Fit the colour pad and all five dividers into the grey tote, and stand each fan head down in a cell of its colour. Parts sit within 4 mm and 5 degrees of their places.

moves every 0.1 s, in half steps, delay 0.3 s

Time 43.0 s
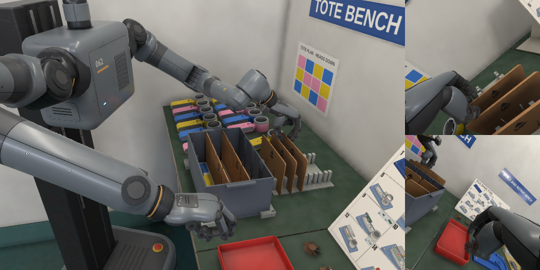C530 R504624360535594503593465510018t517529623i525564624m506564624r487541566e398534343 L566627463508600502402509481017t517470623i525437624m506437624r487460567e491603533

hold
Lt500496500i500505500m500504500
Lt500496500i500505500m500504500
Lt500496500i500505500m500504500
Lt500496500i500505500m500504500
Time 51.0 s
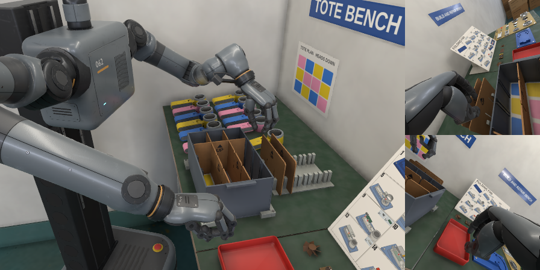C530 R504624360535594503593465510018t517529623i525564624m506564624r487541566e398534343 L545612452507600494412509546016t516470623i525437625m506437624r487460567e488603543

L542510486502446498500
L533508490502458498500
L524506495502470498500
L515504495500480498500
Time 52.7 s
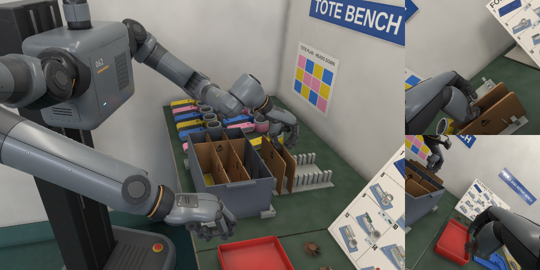C530 R504624360535594503593465510018t517529623i525564624m506564624r487541566e398534343 L560626448510600502402510481016t516470623i525437625m506437624r487460567e492606521

hold
Lt501499501i500504500m500502500
Lt500495500i499506500m500505500
Lt500494500
Lt500494500i499506500m500505500
Lt500495500i499506500m500505500
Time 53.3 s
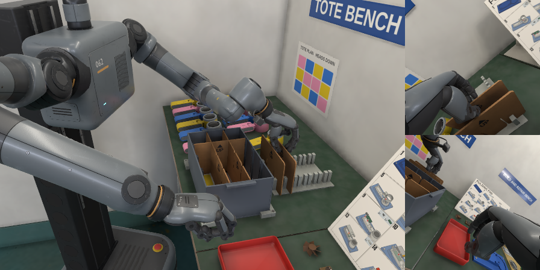C530 R504624360535594503593465510018t517529623i525564624m506564624r487541566e398534343 L560627448510600502402510481014t517469624i525438625m506438624r487460567e492606521

Lt500495500i499506500m500505500
L500496500i500503499m500505500
L500480500t501493498i500505498m500502499
L500458500t502480492i499510496m500507496r500500498e512484500
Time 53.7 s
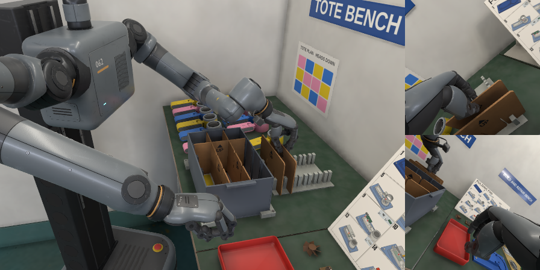C530 R504624360535594503593465510018t517529623i525564624m506564624r487541566e398534343 L560627448510600502402510481002t517463624i524445625m506444625r487460567e492606521

L502436498498504500500t504470485i499516493m500512492r500500497e518474500
L507420495498510500500t504469484i499518492m500513492
L511408488497528495500t505469484i498520491m500514492r500500497
L512404482495544493500t505470485r500500497
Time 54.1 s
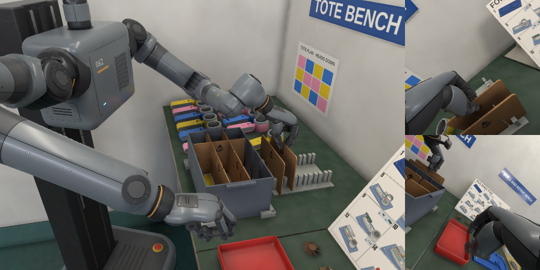C530 R504624360535594503593465510018t517529623i525564624m506564624r487541566e398534343 L560621448510599502402510482000t517460624i524446625m506446624r487460566e494603520

L494406480496554491500
L471414480498558491500r500500497
L449428481500558490500e505484536
L432442484500560490500
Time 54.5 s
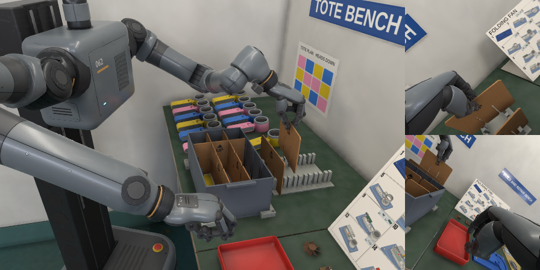C530 R504624360535594503593465510018t517529623i525564624m506564624r487541566e398534343 L562601444513599496401514506000t517460623i524446625m506447624r487460562e498596523

L419458486504560493500r500499498
L413472488507560495500
L413488488511560498500
L412502490512560500500r500499498
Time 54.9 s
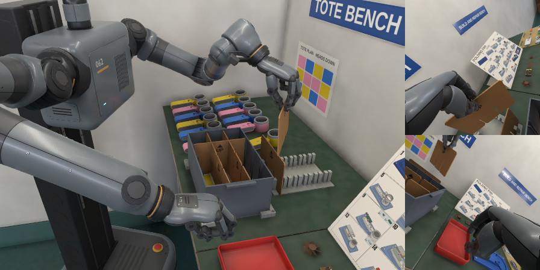C530 R504624360535594503593465510018t517529623i525564624m506564624r487541566e398534343 L550586440518598489416521549000t517460623i524446625m506447624r487460560e498594530

L416514491512558502500
L420524494512554502500
L429528496512548502500
L441528498511540504500
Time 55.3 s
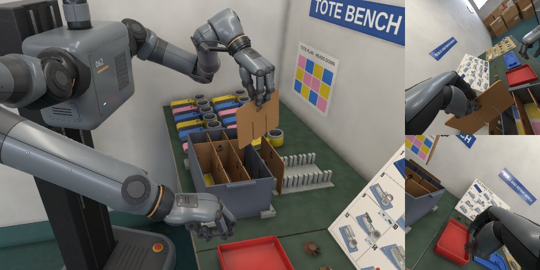C530 R504624360535594503593465510018t517529623i525564624m506564624r487541566e398534343 L530583438516598489447518583000t517460623i524446625m506447624r487458557e497595535

L455524499507528506500
L470516498505518503500
L484508499504510503500
hold
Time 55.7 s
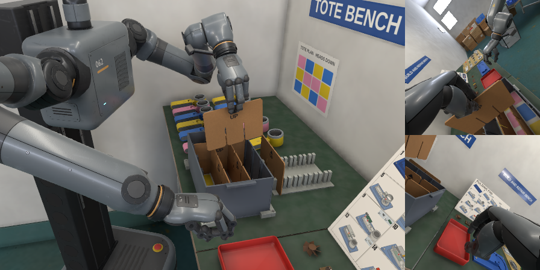C530 R504624360535594503593465510018t517529623i525564624m506564624r487541566e398534343 L515590437511599492479510597000t517460623i524446625m506447624r487458556e495596536

hold
hold
L503510507496498501500
L505520513492498500500
